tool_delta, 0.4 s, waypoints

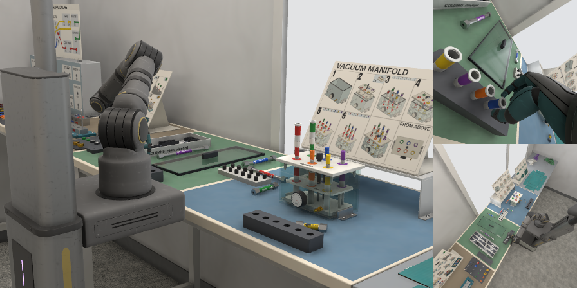R -245 477 1865, 14 97 -21, 91 -5 40, 17, tips 13 18 104, 13 60 105, 6 36 62. Base. Camera 553, 0 23 97, 100 0 0

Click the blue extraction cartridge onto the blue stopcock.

R503499514500500500501t500500500m500500500
